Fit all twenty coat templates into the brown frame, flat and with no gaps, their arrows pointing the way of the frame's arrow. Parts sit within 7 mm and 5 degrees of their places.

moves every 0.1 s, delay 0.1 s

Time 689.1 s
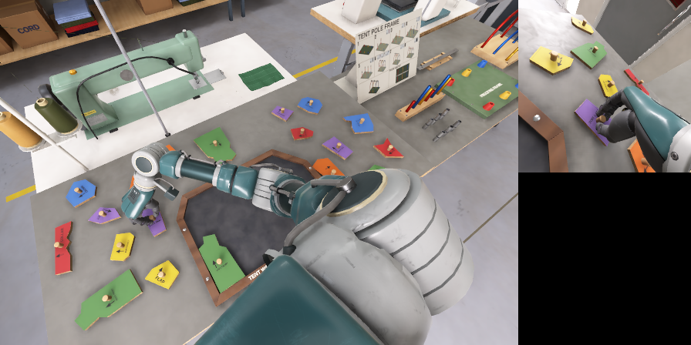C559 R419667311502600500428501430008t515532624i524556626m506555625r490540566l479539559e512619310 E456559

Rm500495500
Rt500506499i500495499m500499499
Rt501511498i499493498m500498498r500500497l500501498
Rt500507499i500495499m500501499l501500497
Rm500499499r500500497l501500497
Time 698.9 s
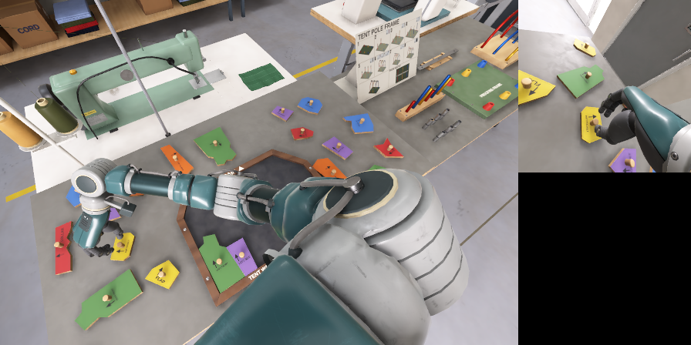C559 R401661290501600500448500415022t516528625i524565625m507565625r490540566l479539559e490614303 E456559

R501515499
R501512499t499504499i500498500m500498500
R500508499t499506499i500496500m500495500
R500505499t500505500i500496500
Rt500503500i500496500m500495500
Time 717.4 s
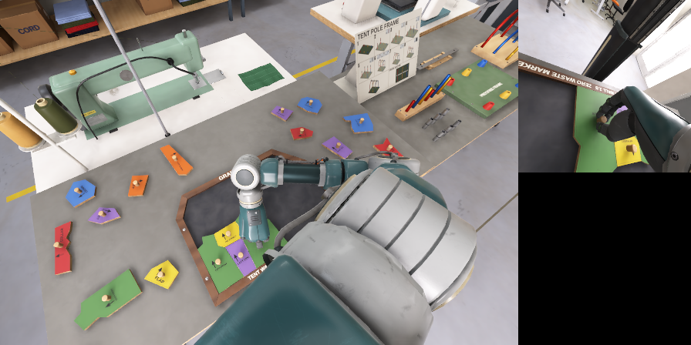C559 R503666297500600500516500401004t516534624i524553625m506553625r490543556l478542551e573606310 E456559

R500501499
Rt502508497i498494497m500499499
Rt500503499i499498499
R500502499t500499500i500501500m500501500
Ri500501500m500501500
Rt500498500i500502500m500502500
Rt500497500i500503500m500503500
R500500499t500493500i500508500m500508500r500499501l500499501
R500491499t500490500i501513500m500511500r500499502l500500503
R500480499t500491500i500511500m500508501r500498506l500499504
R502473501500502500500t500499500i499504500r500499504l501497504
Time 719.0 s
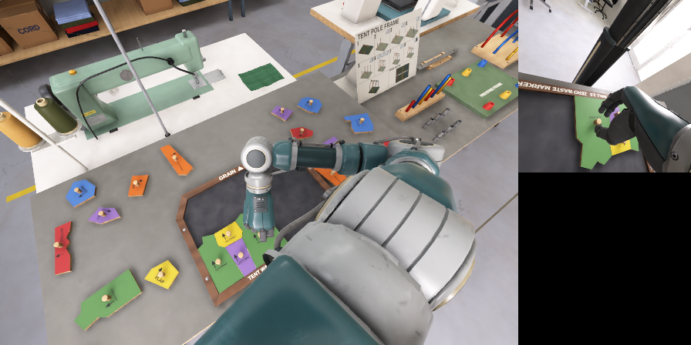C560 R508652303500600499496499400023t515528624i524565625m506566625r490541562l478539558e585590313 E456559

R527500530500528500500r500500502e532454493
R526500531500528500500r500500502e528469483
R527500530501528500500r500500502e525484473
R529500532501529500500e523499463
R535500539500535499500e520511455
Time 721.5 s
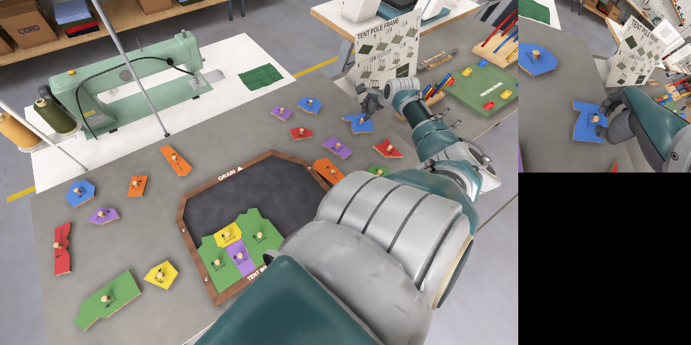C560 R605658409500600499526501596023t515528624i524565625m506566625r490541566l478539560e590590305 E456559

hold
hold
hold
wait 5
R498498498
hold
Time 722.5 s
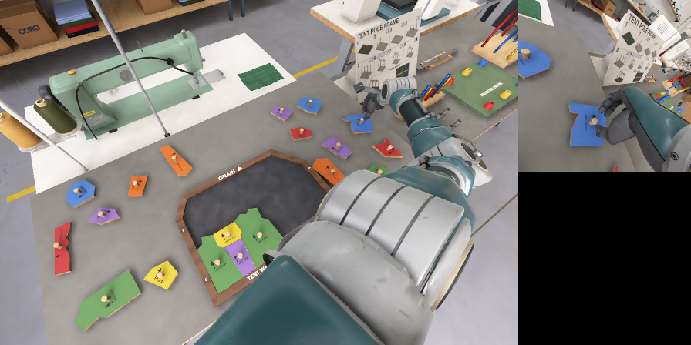C560 R605658410500600499527501596023t515528624i524565625m506566625r490541566l478539560e590591306 E456559

R498498498
hold
hold
hold
R500503499
R500507500
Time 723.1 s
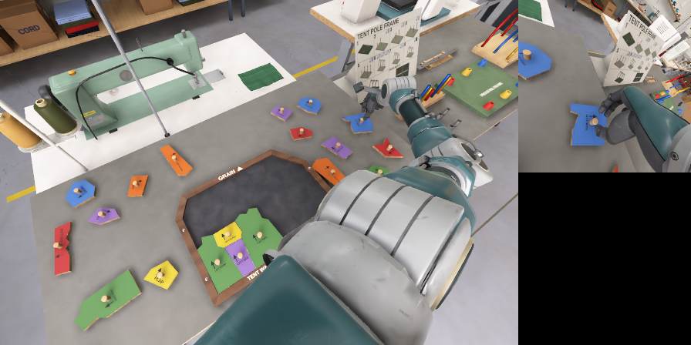C560 R605658410500600499527501596023t515528624i524565625m506566625r490541566l478539560e590591306 E456559

R499512500
R499515499
R499515498
R499512498t500503500i500498500m500497500
R499507498t500505500i500496500m500495500
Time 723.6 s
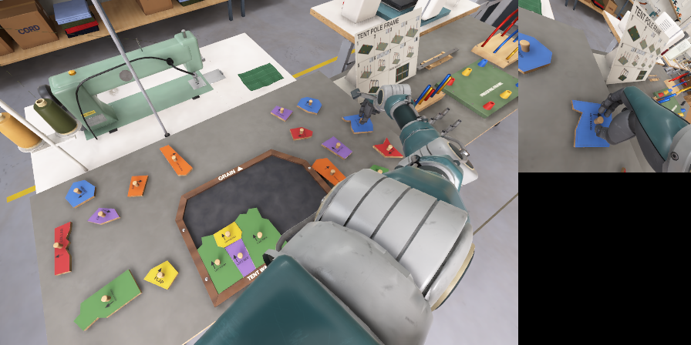C560 R605666410500600499527501596021t515529624i524565625m506565626r490541566l478539560e586594308 E456559

R499503499i500496500m500494500
Rt500504500i500496500m500494500
Rt499504500i500496500m500494500
Rt499504500i500496500m500494500
Rt500505500i500496500m500494500
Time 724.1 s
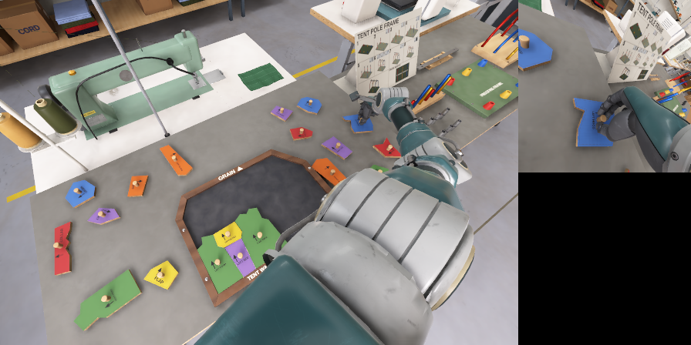C560 R605667410500600499527501596007t515535625i524558625m506555626r490541566l478539560e585594309 E456559

Rt500500499m500499499
Rt501505498i499499499m500498498l501500499
Rt501510497i499497499m499497498r500500497l501500498
Rt501511497i499497499m499496498l501500497
R499497498t500508498r500500497
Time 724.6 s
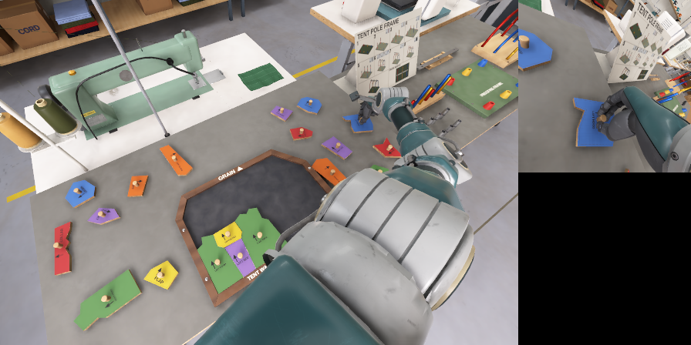C560 R605667410500600499527501596004t515537624i524559626m506553625r490541563l479539557e585594309 E456559

R499492498t500506498i499495498m500498499r500500497l501500497
R499484498i499494498r500500497
R497476497500499500500r500500497l500500498
R492471494500498500500r500500497l500500498
R483472489500495500500
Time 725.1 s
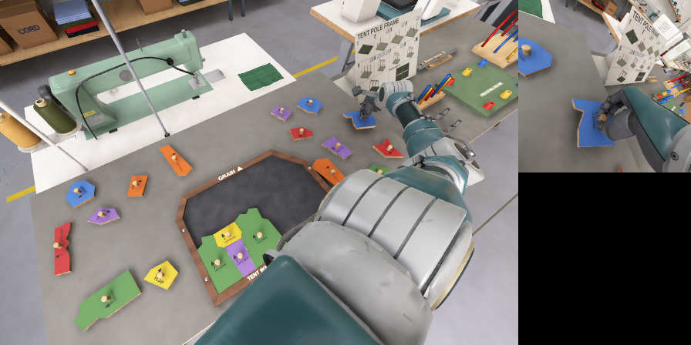C560 R604658410501600499525501597004t515537624i524558625m506553625r490540560l479539554e590591305 E456559

R473477484500491500500r500501498l500501498
R462487479500488500500t501507498e512499481
R454494475500485500500t501509497i499493497m500498499r500501498e510501481
R451499473499484501500t501510497m500497499r499501498l500501499
R450500472499483501500
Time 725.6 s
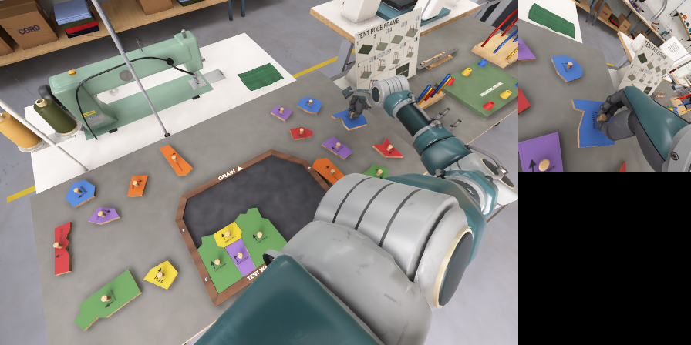C560 R582652398501600499501501600003t515538624i524558625m506553625r490542557l478541552e596591294 E456559

R450500471499483501500i498493498r500501499l500501499
R451500471500483501500t501509497r500502499
R452500471500483501500
R452501471500483500500e504498493
R452500471500483500500
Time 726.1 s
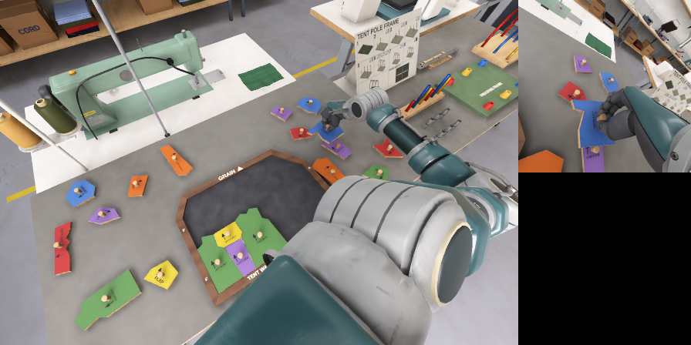C560 R559652385501600500474501596003t515538624i524558625m506553625r490543556l478541551e598592287 E456559

R452500470499483501500
R453499469499484501500
R453500468499484500500
R454500468500483500500
R454499469500483501500t501507498i498492497m500499500
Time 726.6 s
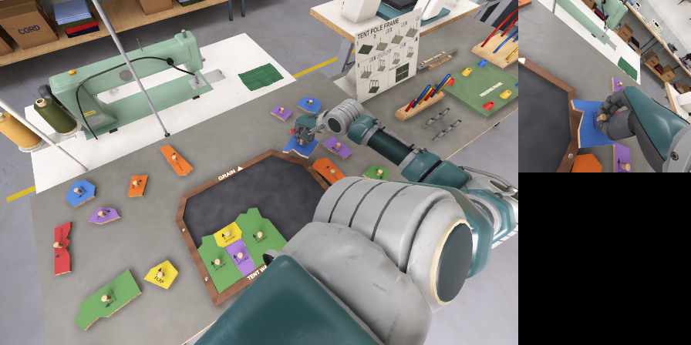C560 R535652370501600499446501584003t515538624i524558625m506553625r490543556l478541551e599592286 E456559

R454499468500484501500t501509498
R454499468500484501500t501509497m500498499
R455499467499483500500
R456499466499483500500t501508497m500499499
R456500466500484501500t501509497
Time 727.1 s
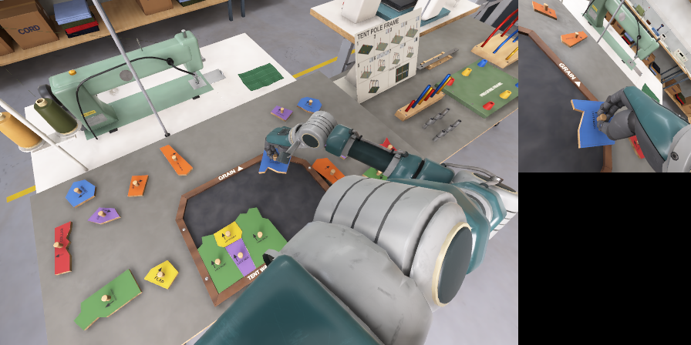C560 R512652353501600499424502564003t515538624i524558625m506553625r490543556l478541551e596593292 E456559

R456500466500484501500i498492497
R457499465499484501500
R457499465499483500500
R457499464500483500500
R458499464500484501500
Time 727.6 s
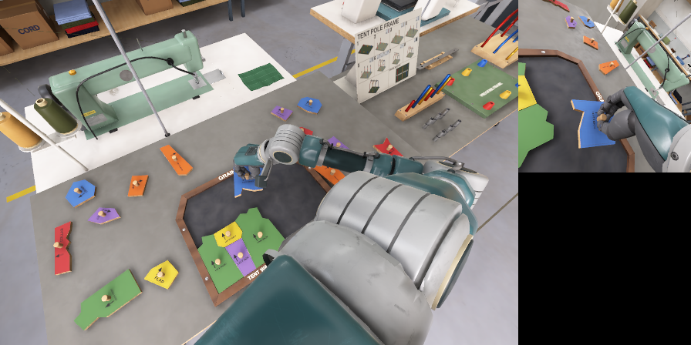C560 R489652336501600499408502539003t514538624i524558625m506553625r490543556l478541551e588598301 E456559

R459500463500484501500
R459500463500483501500
R458501462499483501500
R460504463499484500500
R465508467500486500500
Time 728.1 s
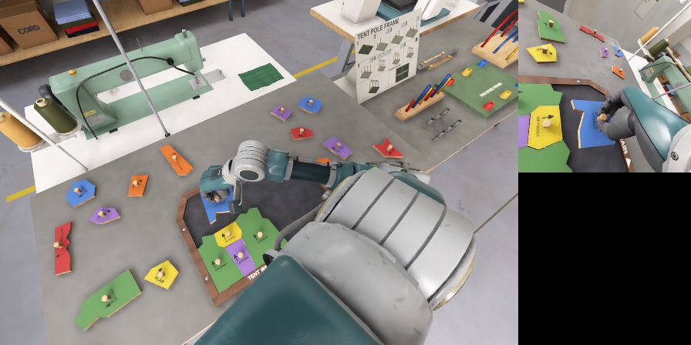C559 R468653317501600499401501510003t514538624i524558625m506553625r490543556l478541551e572610306 E456559

R471509473500489501500
R481509480500492501500
R489507487500495500500
R495504493t501507498m501499500
Rt501505498i499493497m501500500
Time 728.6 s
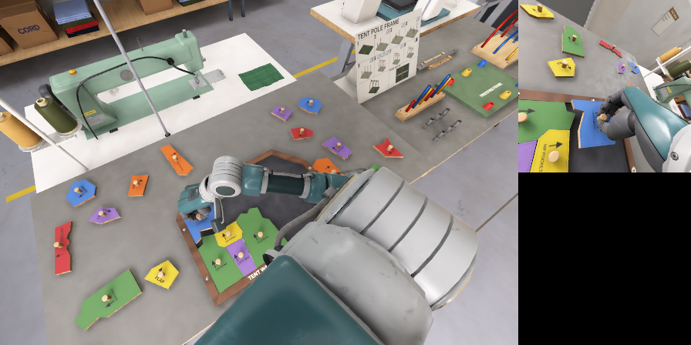C559 R458657308501600499400501497003t514538624i524558625m506553625r490543556l478541551e563616305 E456559

hold
R500499499500500501500i499494498
Rr500500501
hold
hold
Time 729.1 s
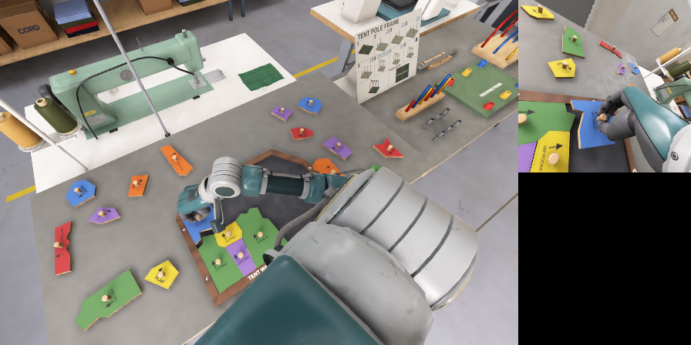C559 R458657308500600499400500497004t515537624i524558625m507553625r490543556l478541551e563616305 E456559

hold
R500500499
R501501500
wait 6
R499503499500502500500
R499507500500504500500
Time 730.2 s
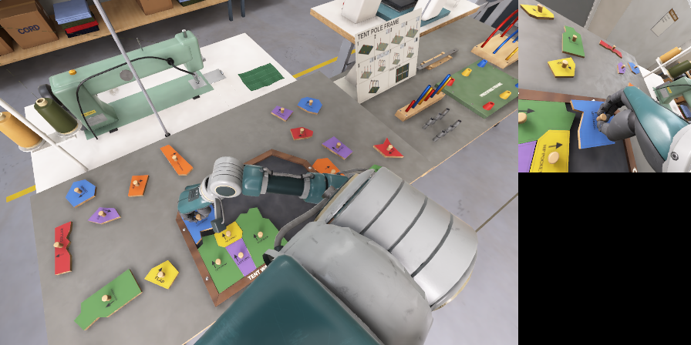C559 R458658308500600499400500497004t515537624i524558625m507553625r490543557l478541551e563616305 E456559

R499509500500504500500
R499508499500503500500e499505492
R499509499
R499510499
R500509499t502506499
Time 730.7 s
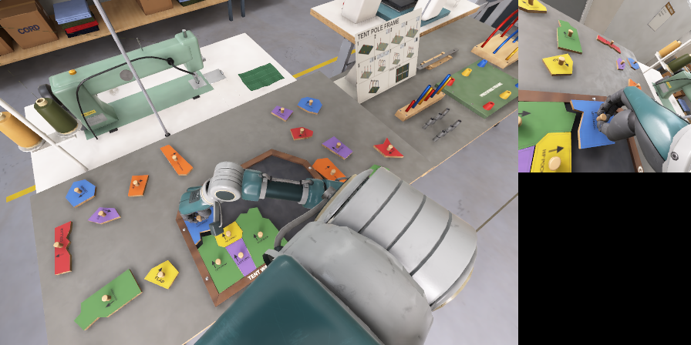C559 R458662309501600499400501502004t515537624i524558625m507553625r490543557l478541551e563618301 E456559

R500507498
R501504496
R502502493
R503502491t501508498i498494498
R503502492t501509497i498493497r500500499
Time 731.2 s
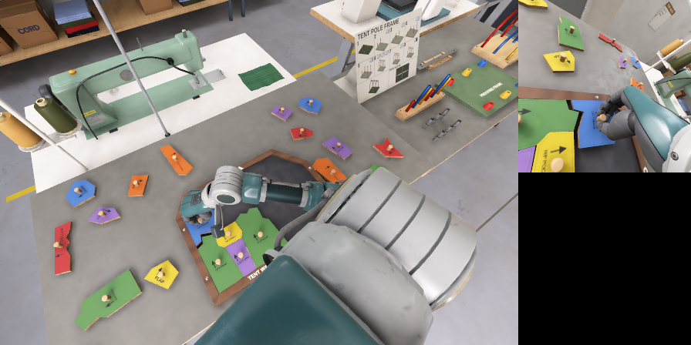C559 R458665308500600499400500502004t515536624i524558625m507553624r490543557l478541551e564619300 E456559

R502503494t502510496
R501503497
R500501498t501508498
Rt501506498i499494498
R500500498
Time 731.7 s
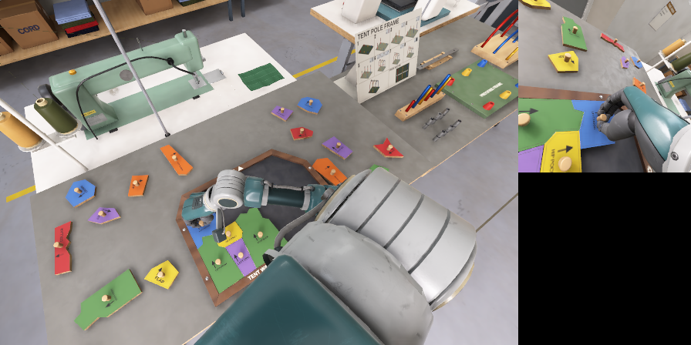C559 R459666306500600499400500502004t515537624i524558625m507553625r490543556l478541551e564619299 E456559

Rt502507498
Rt502508498i498493498
Rt502509498m500499500
Rt502510497
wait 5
Rt501505499i499496499
R500501498t500499500i500499500m500499500
Ri500501500m500501500
Rt500499500i500502500m500502500
R500501498t500498500i500503500m500503500
R500499498t500497500i500503500m500504500
R500491498t500491500i500508500m500512500r500498503l500500502
R500480499i500506500m500513500r500499503l500499503
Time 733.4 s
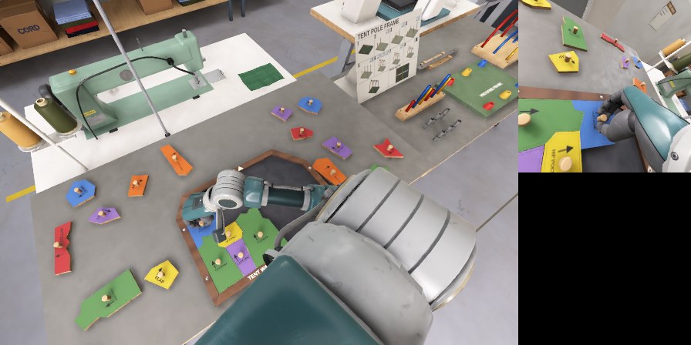C559 R459665306500600499400501502014t515532624i524563625m506560625r490543557l478541551e564619299 E456559

R503473502500502500500t500496500i500502500m500510500r500498506l501498506
R507472505500505500500m500502500r500499504
R514478510500510500500m500498500l500500503
R521485517500515500500m500497500r500500502l500500502
R532493526500523499500r500500502
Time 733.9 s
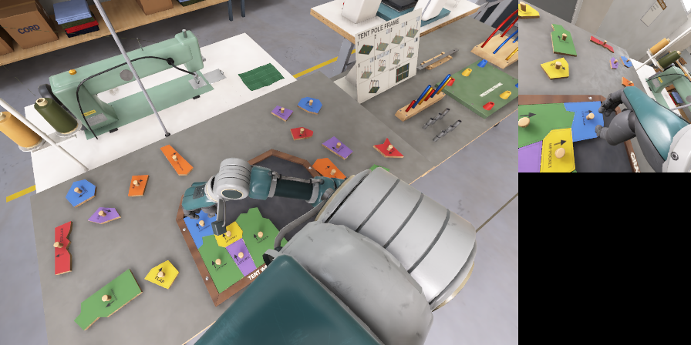C559 R465653311500600498401500516023t515528624i524565625m506566625r490541563l478540557e569615301 E456559

R541498533500530499500r500500502l500500502e533490475
R548500537501535499500r500500502
R552500538501538499500l501500501
R554500538501539499500
R555501537501540499500r500499501
